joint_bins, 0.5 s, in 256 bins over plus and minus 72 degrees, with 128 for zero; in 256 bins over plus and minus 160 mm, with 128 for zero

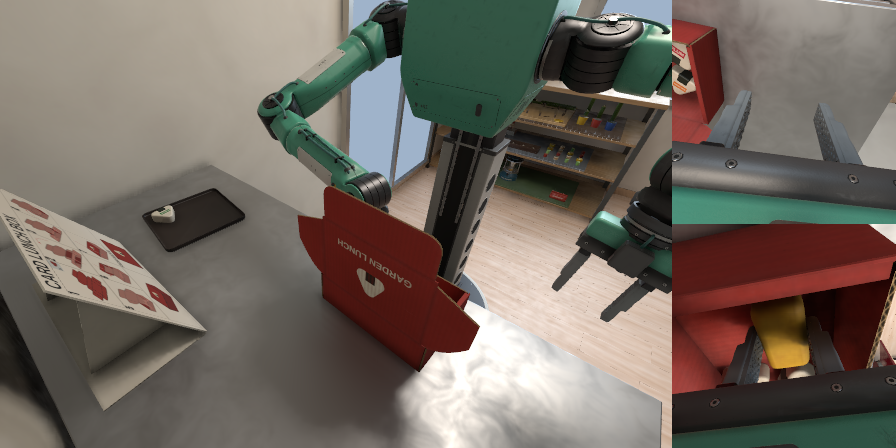R joints 65 13 -90 91 68 -70 -11, 518 94 35, 0 26 -97, -100 0 0, 40. L joints 63 87 -72 125 83 -69 37, 454 412 185, 20 -14 -97, 4 99 -13, 60. Torso joints 726. Base. Camera 940 350 570, -58 -54 -62, -68 73 0

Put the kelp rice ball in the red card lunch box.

126 128 127 126 127 129 128 128 128 128 128 128 128 128 128 138 128 128 128 128
